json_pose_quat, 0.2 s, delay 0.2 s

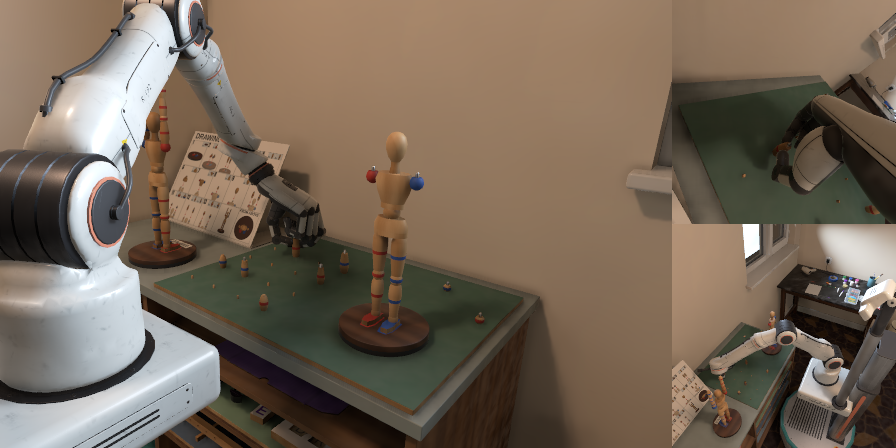R 695 210 33, 0 0 -100, 49 -87 0, 2, tips 24 48 154, 26 82 156, 9 61 101, -14 57 90, -30 55 81. Base. Camera -158 -517 435, 78 56 -29, 59 -81 4
{"arm": {"position": [0.695, 0.210, 0.033], "rotation": [0.001, 0.968, 0.252, 0.000], "gripper": 0.002, "thumb": [0.024, 0.048, 0.154], "index": [0.026, 0.082, 0.156], "middle": [0.009, 0.061, 0.101], "ring": [-0.014, 0.057, 0.090], "little": [-0.030, 0.055, 0.081]}, "base": [0.000, 0.000, 0.000]}

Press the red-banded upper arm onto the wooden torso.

{"arm": {"position": [0.695, 0.210, 0.045], "gripper": 0.000, "thumb": [0.025, 0.055, 0.152], "index": [0.027, 0.076, 0.154], "middle": [0.009, 0.061, 0.094], "ring": [-0.014, 0.058, 0.084], "little": [-0.030, 0.058, 0.076]}}
